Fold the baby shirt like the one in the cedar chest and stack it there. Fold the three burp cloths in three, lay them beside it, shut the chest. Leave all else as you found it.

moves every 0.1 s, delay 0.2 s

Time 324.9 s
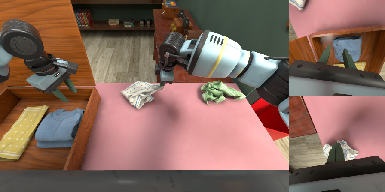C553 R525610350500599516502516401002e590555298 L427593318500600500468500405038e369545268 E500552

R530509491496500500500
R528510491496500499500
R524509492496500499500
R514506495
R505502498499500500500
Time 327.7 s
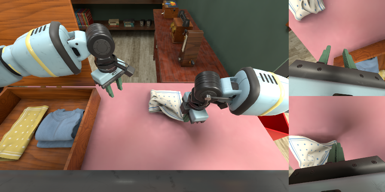C553 R544623307500600502514502401002e617559282 L471600329500600500437500422038e404549295 E500552

R497501481499497500500 L522504506500505500500e521500507
R499501488499498500500 L513503503
hold
L500501500
hold
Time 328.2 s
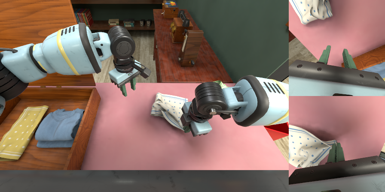C553 R543624299500600500519500402002e618560281 L481602332500600500431499427038e412549298 E500552

hold
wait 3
R499500500
R497500499 B500498500
R496500499 B501496500
R495500499 B501495500
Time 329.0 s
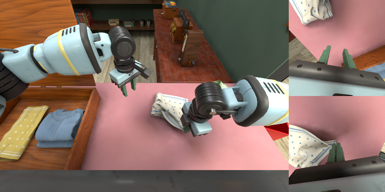C553 R543624298500600499520500402002e618560281 L481602332500600500431500427038e413549298 E500552

R494500499 B501493501
R492500498 B502492501
R491500497 B502490501
R489500498 B502489500
R489500498 B502488500
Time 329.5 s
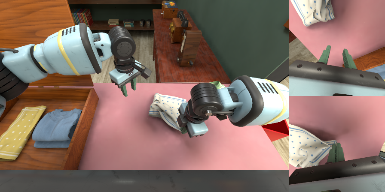C553 R540624298500600500520500402002e615561283 L481602332500600500431500427038e412549298 E500552

R488500497 B503487501
R486500497 B503486501
R486500497 B503486501
R486501497 B503485501
R484500496 B503484501
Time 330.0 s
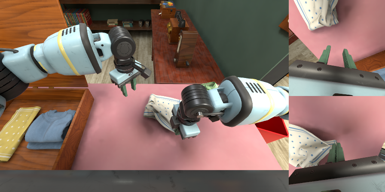C553 R533623296500600500520500402002e609562286 L481602332500600500431500427038e412549298 E500552

R484500496 B503484501
R484500497 B503484501
R484500497500501500500 B503484501
R484500497 B503484501
R485500497 B503484501
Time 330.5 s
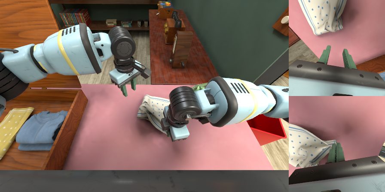C553 R524624294500600500519500402002e601564291 L481602332500600500431500427038e412549298 E500552

R485500496 B503484501
R485500496 B503485501
R486500497 B503486501
R487500498 B502487501
R488500498 B502488501
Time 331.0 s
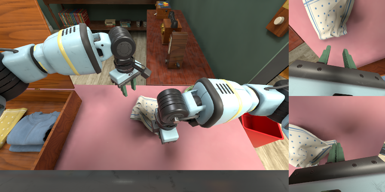C553 R515624292500600500519500402002e592566295 L481602332500600500431500427038e412549298 E500552

R489500497 B502489501
R490500498 B502490500
R492500499 B502491500
R493500498 B501492500
R494500498 B501494501
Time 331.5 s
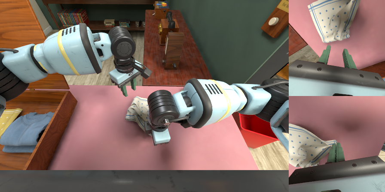C553 R510624291500600500519500402002e587567296 L481602332500600500431500427038e412549298 E500552

R496500499 B501496501
R497500500 B501498500
hold
hold
hold
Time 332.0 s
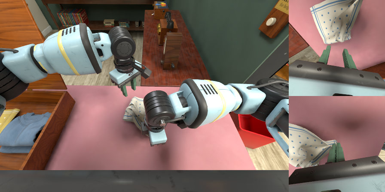C553 R508624291500600500519500402002e585567297 L481602332500600500431500427038e413549298 E500552

hold
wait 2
L508503502500505500500
L516507504500510500500
L520510504500512500500
L520510504500513500500
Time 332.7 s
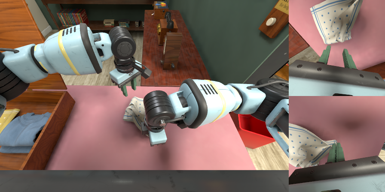C553 R508624291500600500519500402002e585567297 L484603333500600500428500431038e416550299 E500552

L520511504500514500500
L521511505501514500500
L521512505501515500500
L521513504500515500500
L521514503500515500500
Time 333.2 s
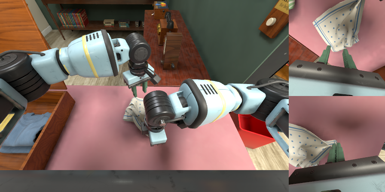C553 R508624291500600500519500402002e585567297 L493608335500600500414499449038e425552301 E500552

L521514504501516499500
L520514504501516499500
L519514503500515500500
L518514503500515500500
L517514503501516500500e520503498
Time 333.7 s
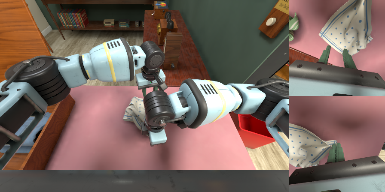C553 R508624291500600500519500402002e585567297 L506617337500600500402500479038e439557301 E500552

L516515502501515500500
L516515502500514500500
L515515502500514500500
L513514502501513499500
L512513501501512499500
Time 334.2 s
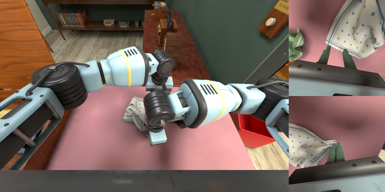C553 R508624291500600500519500402002e585567297 L514624339500600500400500504038e448559300 E500552

L510512501500511500500
L506507501500507500500
L502503500
hold
L500500500
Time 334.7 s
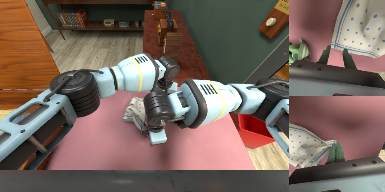C553 R508624291500600500519500402002e585567297 L519630340500600500403500525038e456563298 E500552

hold
L502504499500499500500
L502509498
L502513498500498500500
L501513499500498500500
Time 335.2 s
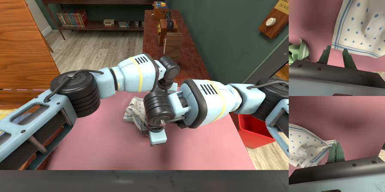C553 R508624291500600500519500402002e585567297 L520631339500600500403500524038e456563298 E500552

L501513500500498500500
L500511501500499500495
L499507500
L498503500500500500495
L497503500
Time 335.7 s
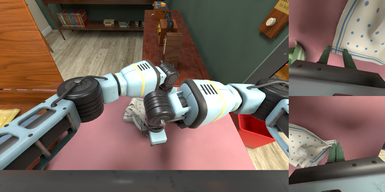C553 R508624291500600500519500402002e585567297 L520638339500600500402500522033e458567296 E500552

L497503501500500500493
L496503501
L496503501500500500496
L496503501
L496503501499500500493
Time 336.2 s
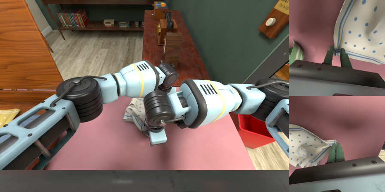C553 R508624291500600500519500402002e585568298 L519638339500600501402500522017e457567297 E500552

L496502501
L498502500500500500497
L498502500
L498501500500500500495
hold
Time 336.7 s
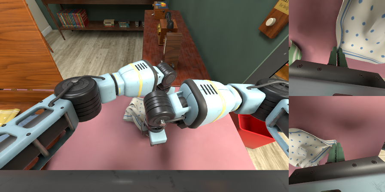C553 R508624291500600500519500402002e585567297 L518638340500600500402500522004e456567297 E500552

L498501501
hold
L499501500
hold
hold
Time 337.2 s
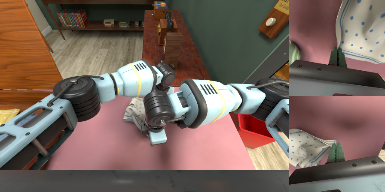C553 R508624291500600500519500402002e585567297 L517638340500600500402500522002e455567297 E500552

R500493500 L499492500
R500485500 L499483500e495488505
R501480501 L498477501500498499500
R502480501500501499500 L495477503500496500500
R504480504 L491475506499492500500
R506479505 L486475509499488500500
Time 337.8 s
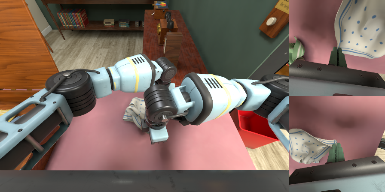C553 R508617291500600500518500402002e585565298 L516630340500600500402500520002e453563298 E500552

R507478507500501500500 L482474510500486500500
R507477508500502500500 L482473509500485500500
R508476509 L481473509500484500500
R508475510500501500500 L481472509500484500500e484483503
R508475512500501500500 L480471508499484500500e485482503
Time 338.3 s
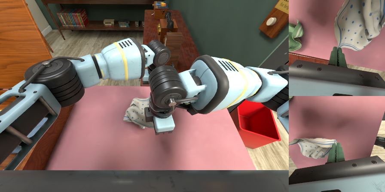C553 R511605294500600500516500401002e587558299 L508616344500600500400500496002e446556301 E500552

R508475513500502500500 L480470507499484500500
R508475513 L480470506500483500500
R508473514500502500500 L480469506500483500500
R508473516e504478499 L480469505499483500500
R507473517500501499500e505470498 L480469504499483500500
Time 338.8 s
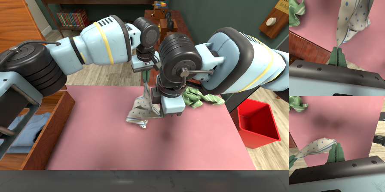C553 R516591301500600500513500401002e591550298 L498600348500600501406501466002e437548302 E500552

R507473517500502499500e505472497 L481469503500483500500
R506473518500502500500e504479497 L481468502500482501500
R506474519e502478497 L481470501499482501500
R506473520500501500500e500477497 L483468501500483500500
R505473521500502500500e497481498 L483469500500483500500
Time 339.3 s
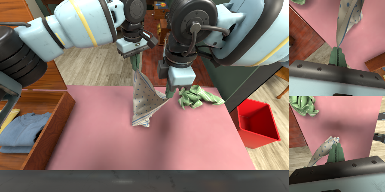C553 R520575312500600500510500400002e594535297 L486581350500600500424500435002e428538301 E500552

R503474521500502500500e496477498 L484469499500483500500
R503475521500502500500e494475496 L484470499499483500500e495492499
R502474522e492478497 L485471498499483500500e493484496
R502474522500501500500e490477497 L487470498500484500500e492475494
R501476521500502500500e489479497 L488471497500484500500e492473492
